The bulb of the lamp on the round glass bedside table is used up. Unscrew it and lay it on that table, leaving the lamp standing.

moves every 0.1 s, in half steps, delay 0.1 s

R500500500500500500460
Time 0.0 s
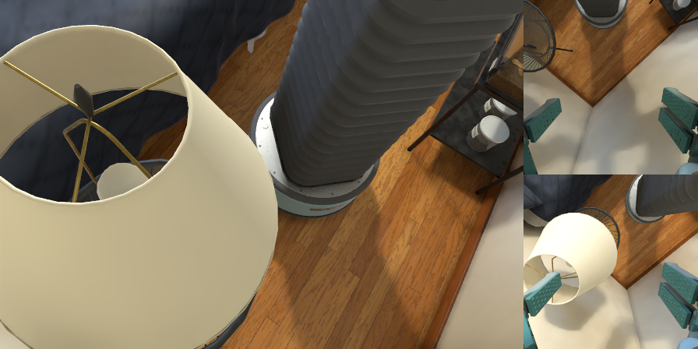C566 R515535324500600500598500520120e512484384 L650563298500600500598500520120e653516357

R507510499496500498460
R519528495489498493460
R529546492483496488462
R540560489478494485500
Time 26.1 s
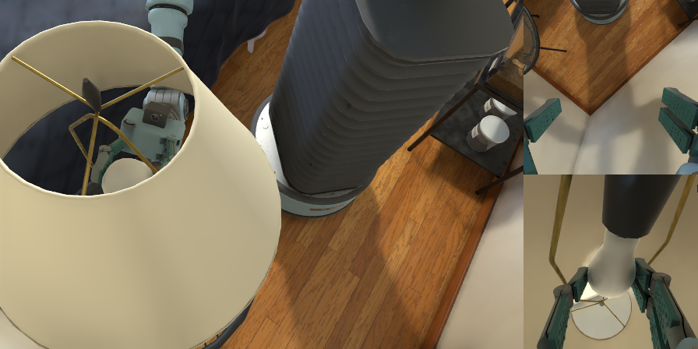C566 R480618297493439421598513482058e488626396 L650613298500600500598500520120e653566357

R500500500501502502510
R500500500501500502508
hold
hold
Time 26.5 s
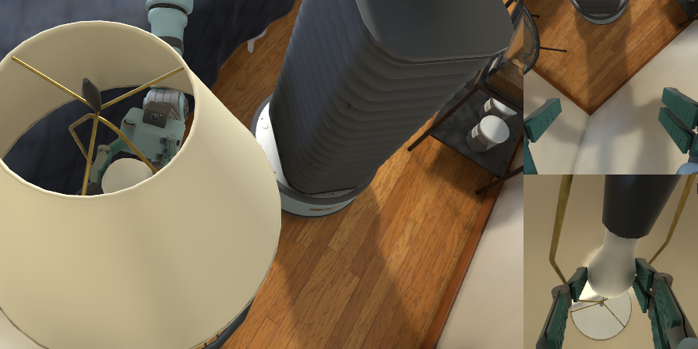C566 R480618297493440420597513482066e488626397 L650613298500600500598500520120e653566357

R500500500498504501500
R500500500498526501500
R503498500500548500500
R506500501500564500500
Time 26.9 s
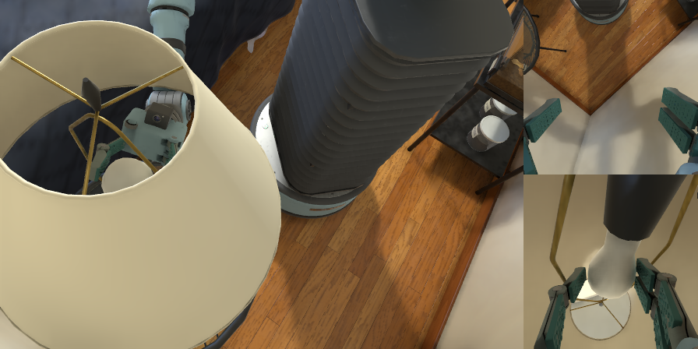C566 R480618297487439422596514474067e489628397 L650613298500600500598500520120e653566357

R507500499501568502500
R506500498501564502500
R505500496501552502500
R503500498500530500500
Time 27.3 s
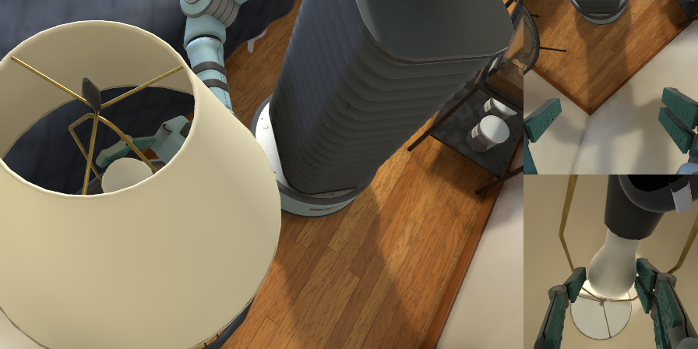C566 R481618297452439437572513432067e502643392 L650613298500600500598500520120e653566357

R501500502
hold
hold
R500498500501498502489
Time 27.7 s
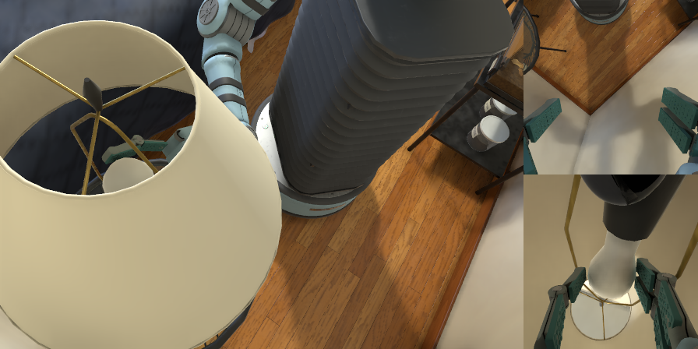C566 R481618296443439444562513423066e507647388 L650613298500600500598500520120e653566357

hold
R500500500500500500500
hold
R498500501500498500500
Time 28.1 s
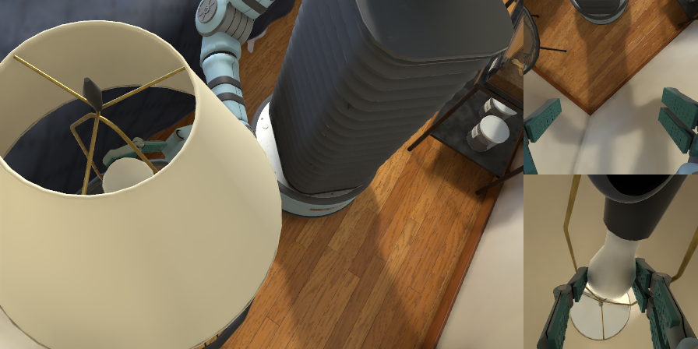C566 R481618296444439443563514423058e507647388 L650613298500600500598500520120e653566357

R498500501500484500496
R497500502499470498500
R495500504500458500500
R495500504500450500500
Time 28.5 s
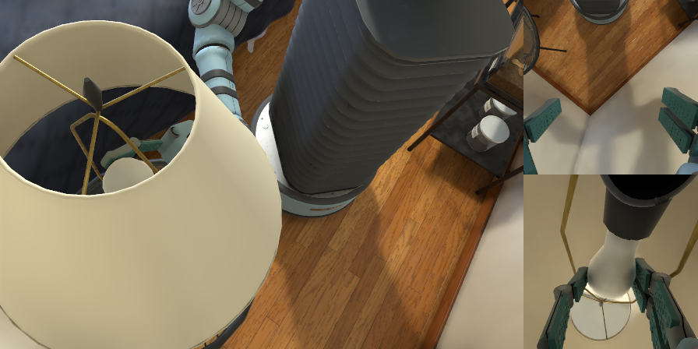C566 R481618296451439437571514431058e502643392 L650613298500600500598500520120e653566357

R497500502501446502500
R495500504501448502500
R496500501501456502500
R496500501501464502500
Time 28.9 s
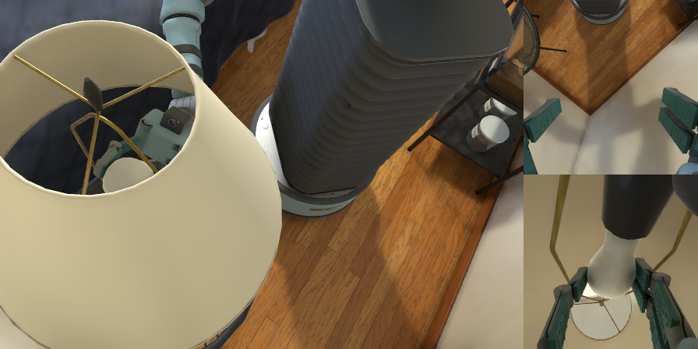C566 R480618297480439423593513465058e490630397 L650613298500600500598500520120e653566357

R498500501501480502500
R498502501
hold
hold
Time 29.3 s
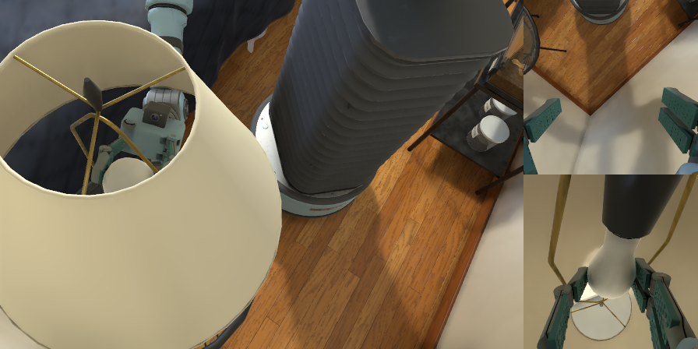C566 R480618297493439421598513482058e488626396 L650613298500600500598500520120e653566357

R500500500500500500500
hold
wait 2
R500500500500500500510
R500500500500500500508
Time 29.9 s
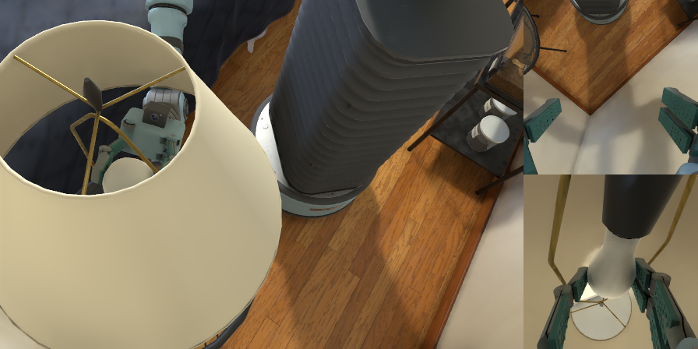C566 R480618297493439421598513482058e488626396 L650613298500600500598500520120e653566357

hold
hold
R498500501500510500500
R500500503500534503500
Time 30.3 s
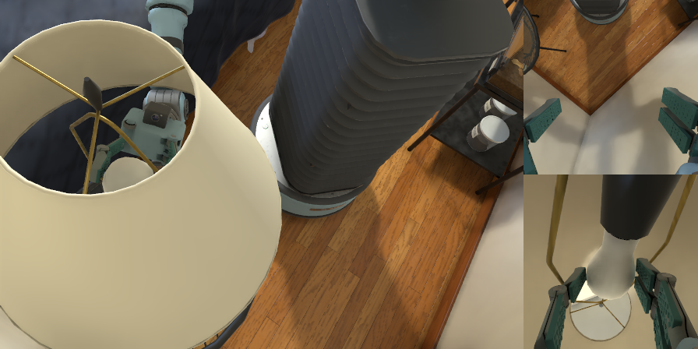C566 R480618297493440421598513482066e488626396 L651613298500600500598500520120e653566357

R504500502500554503500
R506500501500566500500
R506500498500570500500
R506500498501562502500
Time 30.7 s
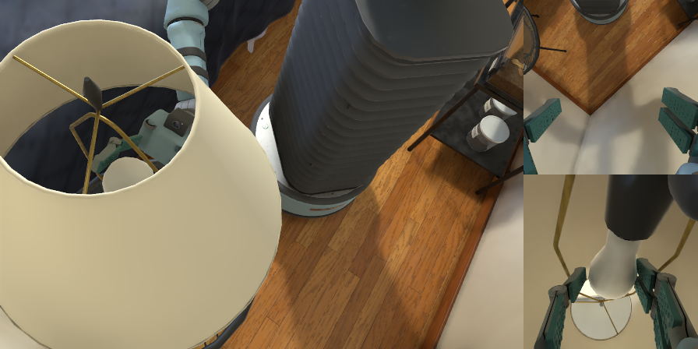C566 R480618297466439428585513449066e494636396 L650613298500600500598500520120e653566357

R506500498501546502500
R502500499501522502500
hold
R498500501500500500500
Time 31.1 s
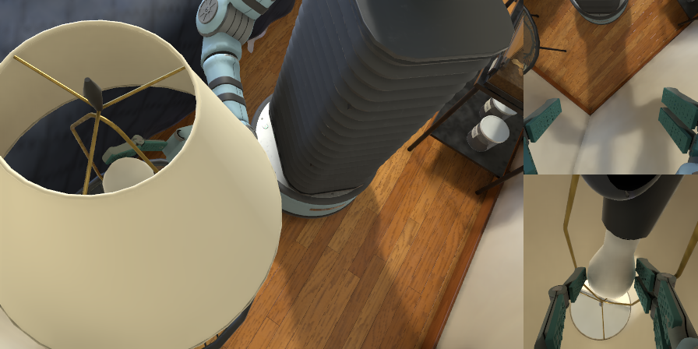C566 R481618296444439444562514423066e507647388 L651613298500600500598500520120e653566357

hold
hold
R500498500500500500489
hold
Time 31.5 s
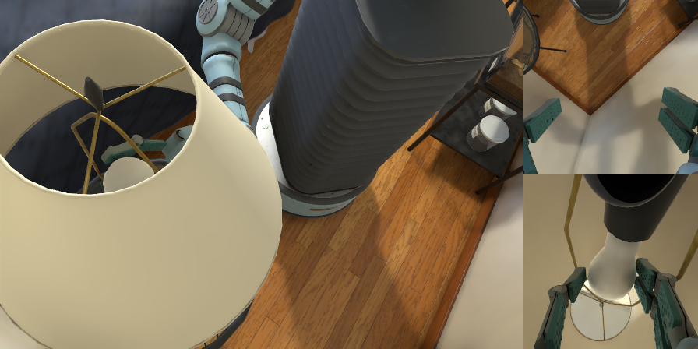C566 R481618296444439444562514423066e507647388 L650613298500600500598500520120e653566357

hold
R501500502
R500500503500494500500
R500498503500480500497
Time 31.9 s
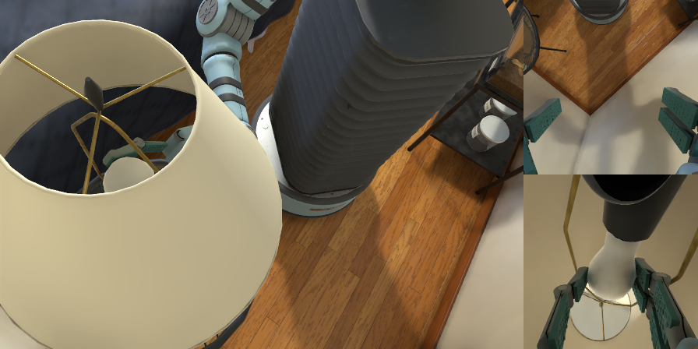C566 R481618296444439444562514423058e507647388 L650613298500600500598500520120e653566357

R498498504500466500497
R498498504500454500500
R497500502501448502500
R495500504500446503500
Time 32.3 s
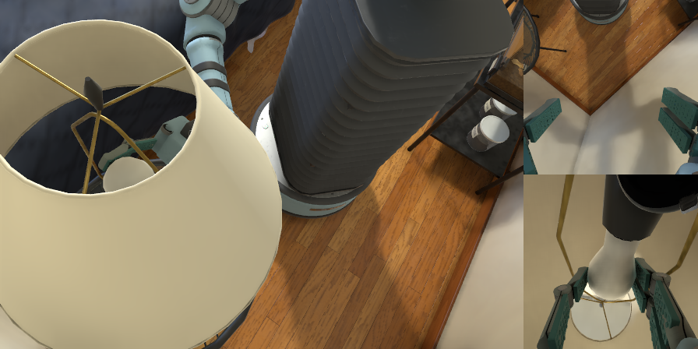C566 R481618296459440432579513440058e498639394 L650613298500600500598500520120e653566357

R495500504501448502500
R497500502501458502500
R496500501501470502500
hold
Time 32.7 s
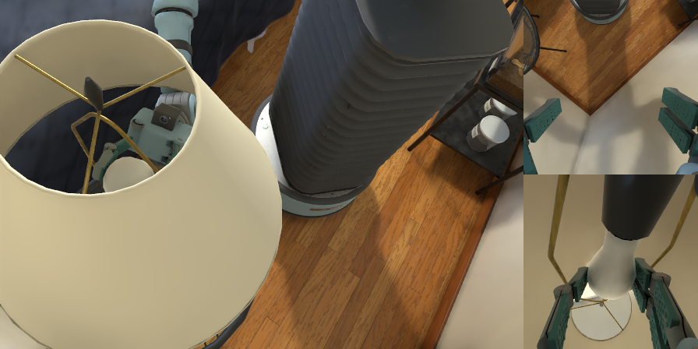C566 R480617297487439422596513474058e489628397 L650613298500600500598500520120e653566357

R498500501501498502500
hold
hold
R498500501500502503508
hold
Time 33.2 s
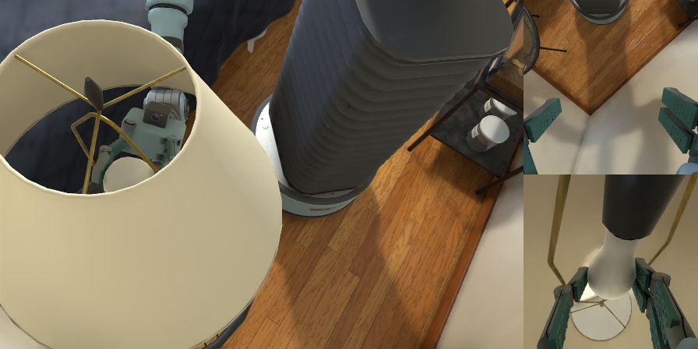C566 R480617297493439421597513482058e488626396 L650613298500600500598500520120e653566357

hold
R498500501500500500500
R498500501500510500500
R500500500500532500500
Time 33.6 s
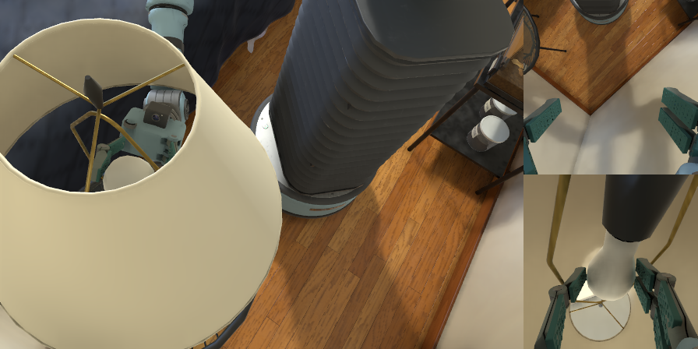C566 R480617297493439421597514481066e488626396 L650613298500600500598500520120e653566357

R503500500500554500500
R506500501500566500500
R507500499500568500500
R506498498501560502500
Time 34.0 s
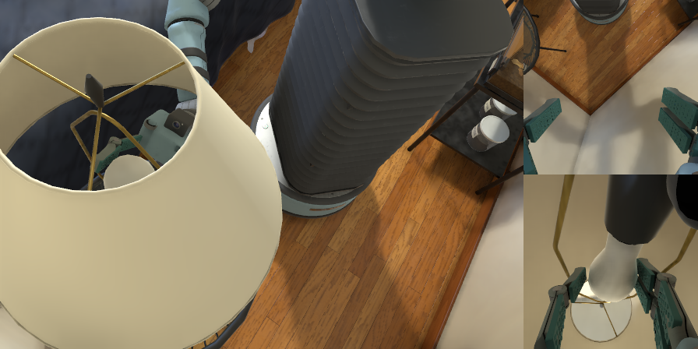C566 R480618297465439429584513448066e495636395 L650613298500600500598500520120e653566357

R506500498501546502500
R503500500501524502500
hold
hold
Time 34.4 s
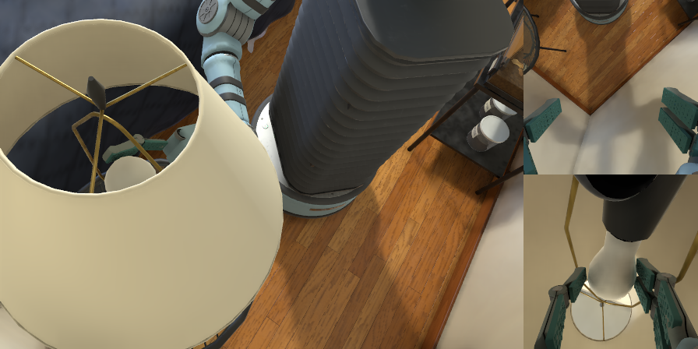C566 R482618297443439444562513423066e507647388 L650613298500600500598500520120e653566357

hold
hold
R502500503
R504500505
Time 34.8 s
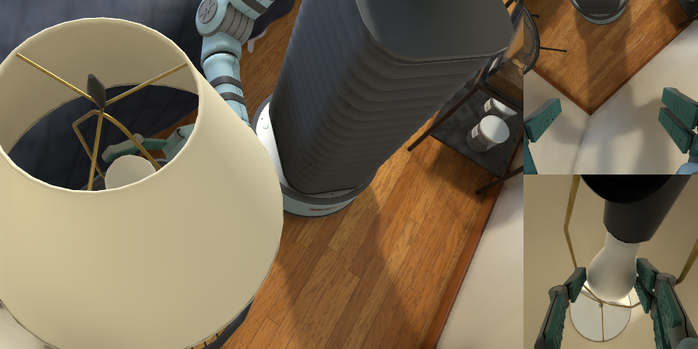C566 R481617297444439444562514423066e507647388 L650613298500600500598500520120e653566357

hold
hold
R501500502
hold
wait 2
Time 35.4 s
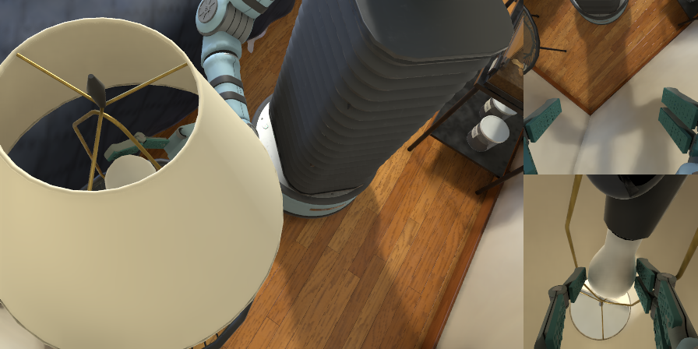C566 R482618297444439444562514423066e507647389 L650613298500600500598500520120e653566357

R500498500500500500489
hold
hold
hold
R500500503499492498500
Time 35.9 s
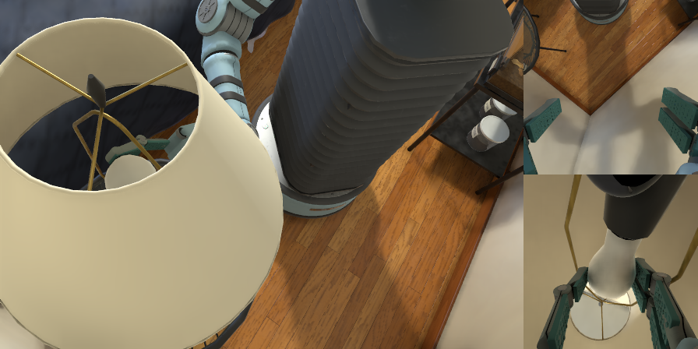C566 R482618297444439444562514423058e507647389 L650613298500600500598500520120e653566357

R500500503499476498500
R497500502500460500500
R495500504500450500500
R495500504501448502500
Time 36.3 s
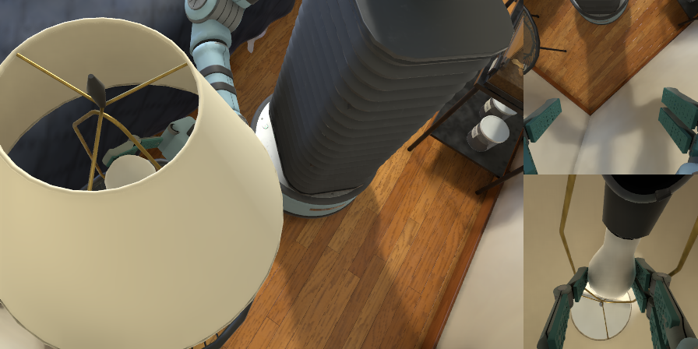C566 R482618297454439435575513435058e500642393 L650613298500600500598500520120e653566357

R495500504501446502500
R496500501501452502500
R496500501501458502500
R496500501502472503500
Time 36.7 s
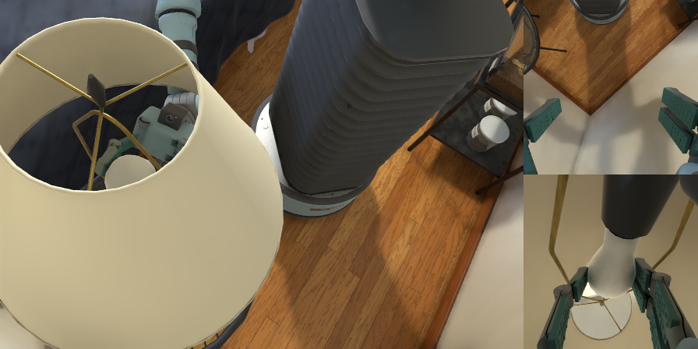C566 R481617298484439423595513470058e489628397 L650613298500600500598500520120e653566357

R498502501
R498502501501500502500
hold
hold
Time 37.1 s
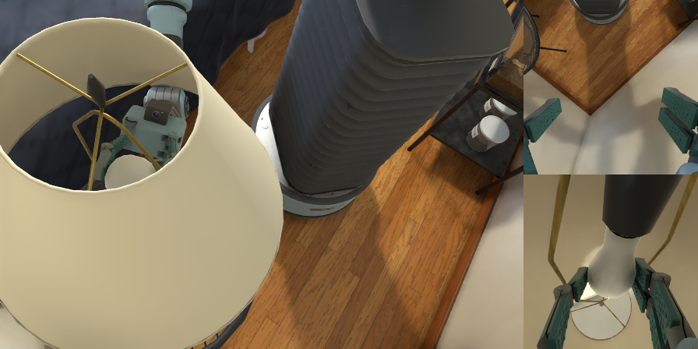C566 R481617298494439421598513483058e488625397 L651613298500600500598500520120e653566357

R498502501501500502510
R498502501501500502508
hold
hold
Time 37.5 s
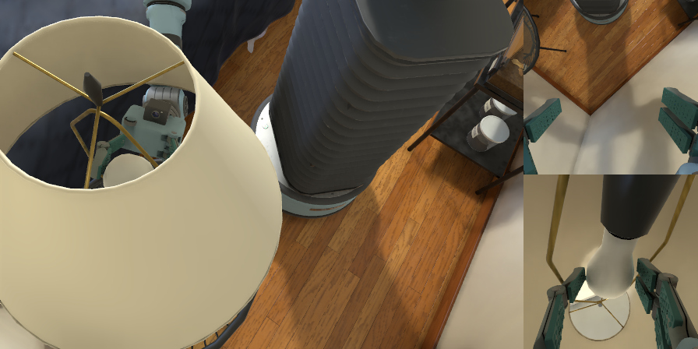C566 R481618298495440420598514483066e487625397 L650613298500600500598500520120e653566357

R500500500498514501500
R502498499498538501500
R504498499500558500500
R506500501500568500500
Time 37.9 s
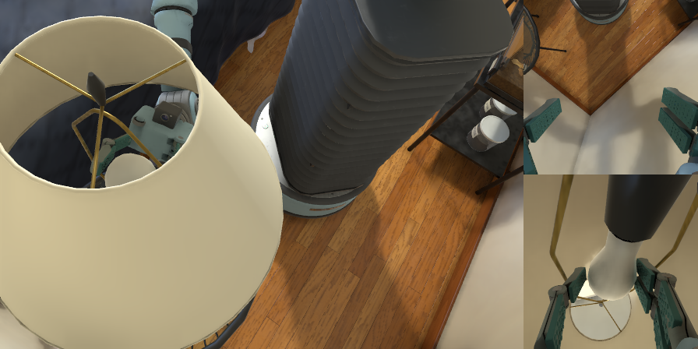C566 R481617298480439423593514465066e489628397 L650613298500600500598500520120e653566357

R507500499500568500500
R506500498500558500500
R503500498503542500500
R502500499503518500500
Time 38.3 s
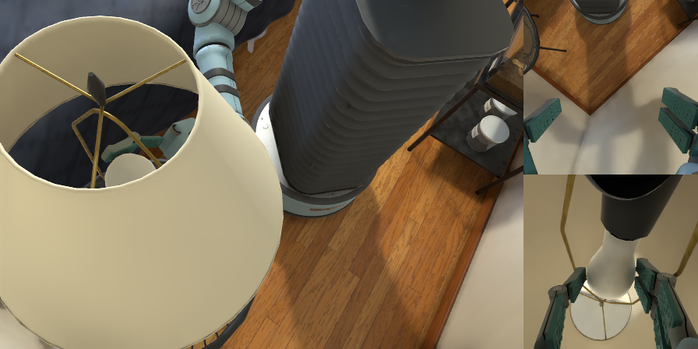C566 R482617297447439441566513426066e503644391 L651613298500600500598500520120e653566357

hold
hold
hold
R502500503
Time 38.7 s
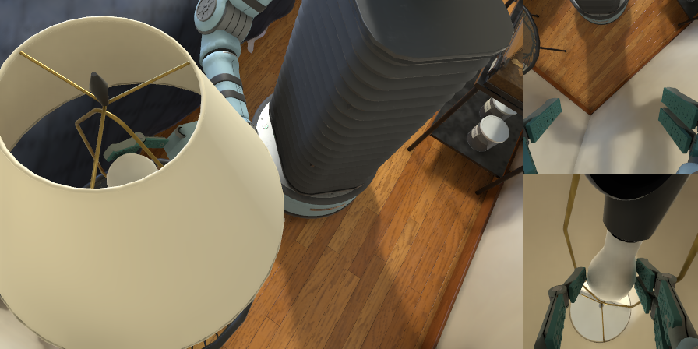C566 R482618297444440443563514424066e506646389 L650613298500600500598500520120e653566357

R504500505
hold
hold
hold
R500498500498500501489
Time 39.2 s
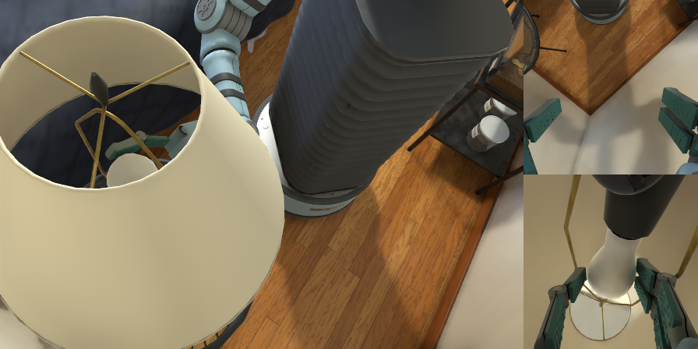C566 R482618298444440443563514424066e506646390 L650613298500600500598500520120e653566357

hold
R501500502500500500500
hold
hold
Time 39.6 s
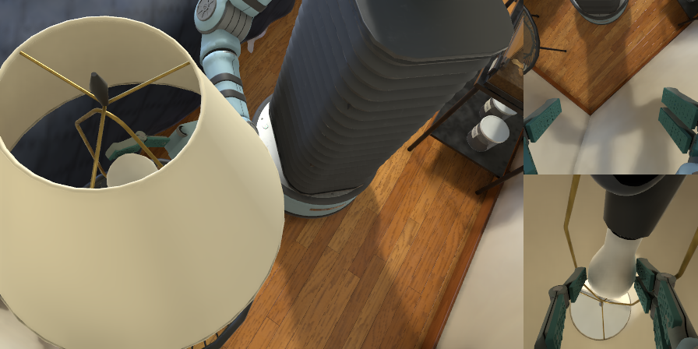C566 R482618298444439443563514424061e506647390 L650613298500600500598500520120e653566357

hold
R498498501500492500500
R497498502500476500496
R497498502500462500500
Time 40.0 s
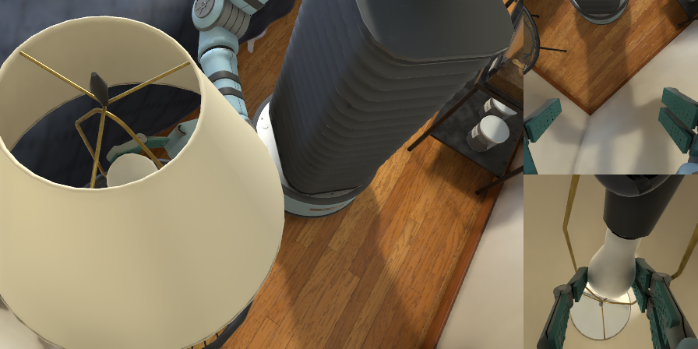C566 R482618298447440440567514427059e505646391 L650613298500600500598500520120e653566357

R495498504500454500500
R494498502500448500500
R496498501501448502500
R496500501500452503500
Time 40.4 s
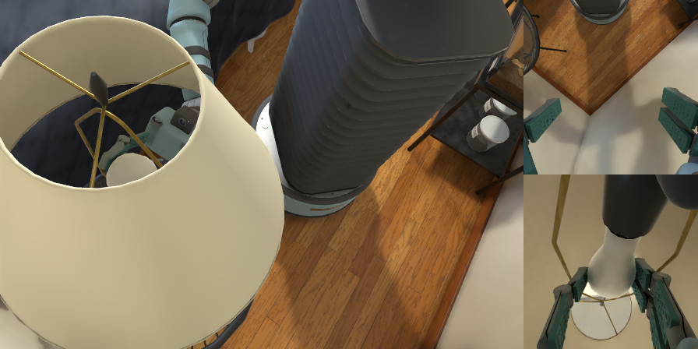C566 R482617298473439425589513457059e493634397 L650613298500600500598500520120e653566357

R496500501500460503500
R496500501501474502500
R497500500501490502500
R498500501501498502500
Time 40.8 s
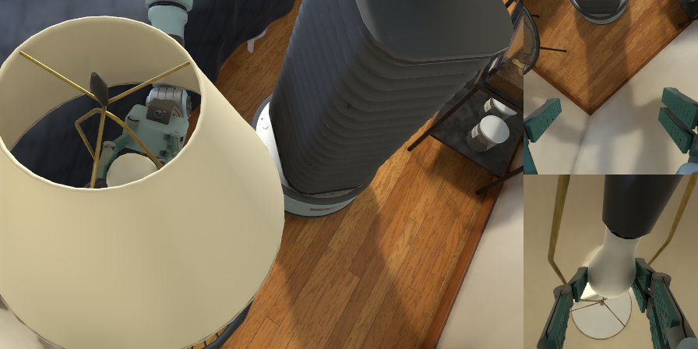C566 R481617298494439421598513482058e488625397 L650613298500600500598500520120e653566357

hold
hold
R498500501501502502510
R498500501501502502508
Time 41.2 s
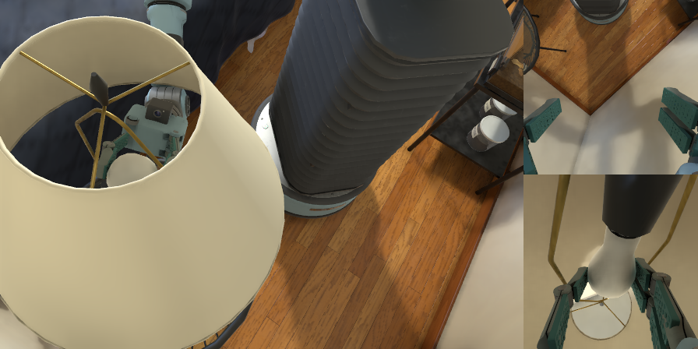C566 R481617298494439421598513483058e487625397 L650613298500600500598500520120e653566357

hold
hold
R500500500500514500500
R502500499500536500500
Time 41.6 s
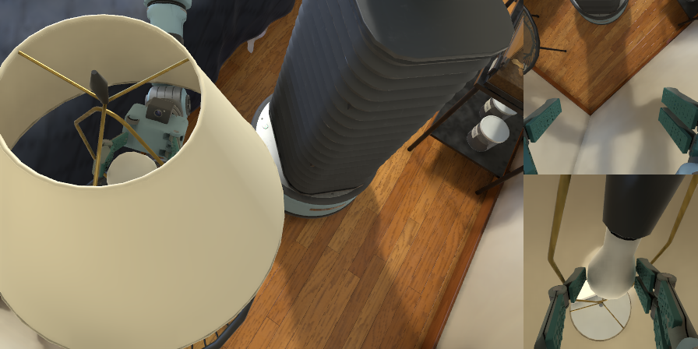C566 R481617298492440421597514481066e487624397 L650613298500600500598500520120e653566357

R504500499500556500500
R506498498500568500500
R506498498501568502500
R506500498501560502500
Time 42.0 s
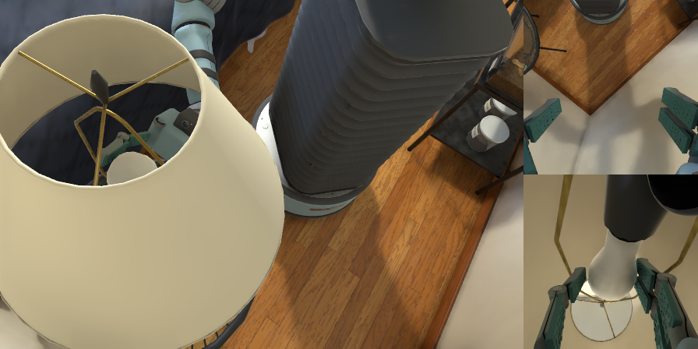C566 R482617298460439432580513441067e495636396 L650613298500600500598500520120e653566357

R504500499501542502500
hold
hold
hold
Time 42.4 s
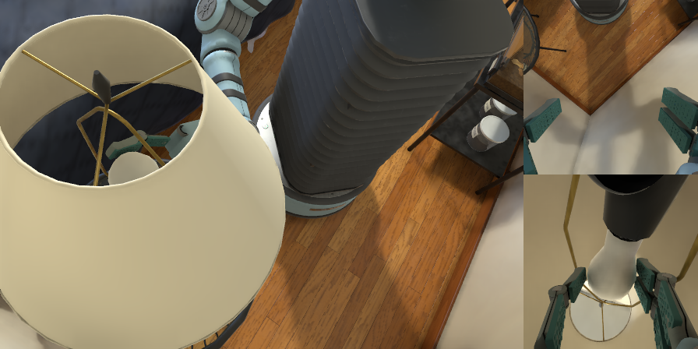C566 R482617298444440443563514423067e506647390 L650613298500600500598500520120e653566357

R500500500500500500500
hold
hold
R502500503
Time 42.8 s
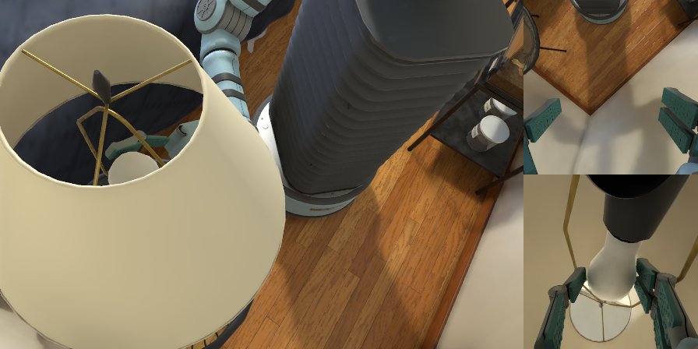C566 R482617298444440443563514423066e506646390 L650613298500600500598500520120e653566357

R504500505
hold
hold
hold
R500498500500500500489
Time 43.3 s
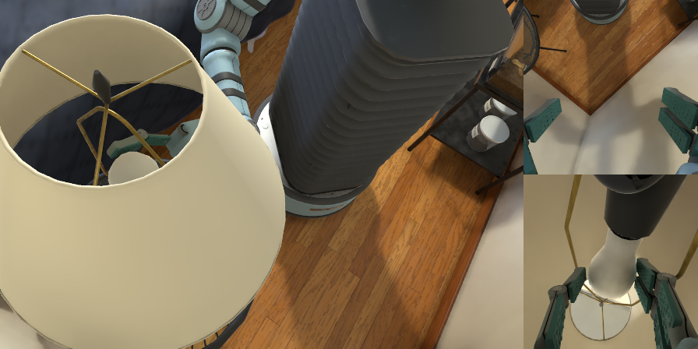C566 R483617298444440443563514424066e506646390 L650613298500600500598500520120e653566357

hold
hold
hold
R500500503500492500500
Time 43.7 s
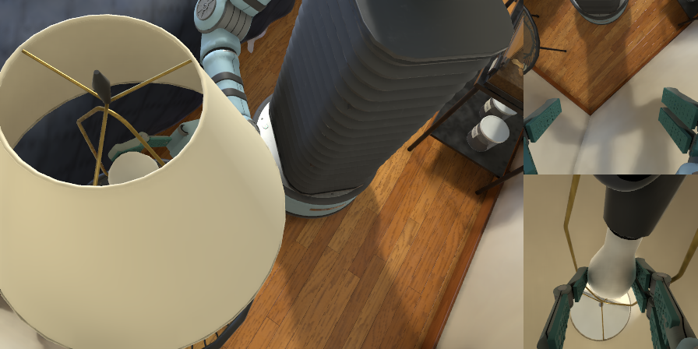C566 R483617298444440443563514424058e506646390 L650613298500600500598500520120e653566357

R500498503500476500496
R498498504498462501500
R495498504498454501500
R495498504500448500500
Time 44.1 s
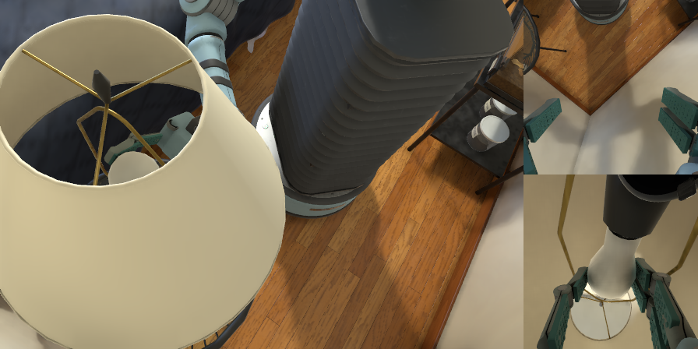C566 R482617298458439433578513439058e499641394 L650613298500600500598500520120e653566357

R495500504501448502500
R497500502501452502500
R497500502501460502500
R497500502501472502500
